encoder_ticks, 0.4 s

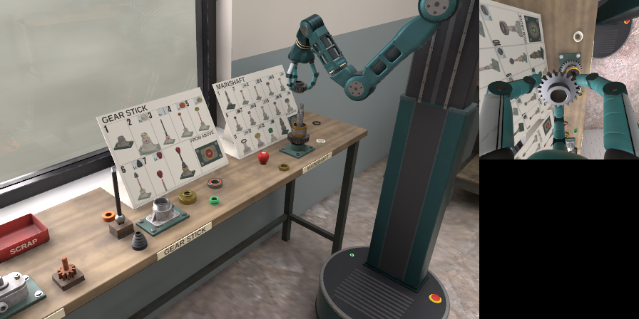R joints 80 28 111 -28 -106 -152, 110 -445 256, -1 -1 -100, 55 83 -1, 63, tips 0 -41 152, 34 20 152, -35 20 152. Torso joints 761. Base. Camera 1414 449 739, -65 -60 -46, -68 73 2
2953,2369,3309,1729,847,320,63,0,-41,152,34,20,152,-35,20,152,761,0,0,2048

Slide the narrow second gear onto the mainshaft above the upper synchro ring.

2815,2317,3386,1709,813,325,48,0,-12,142,0,4,137,0,2,136,761,0,0,2048
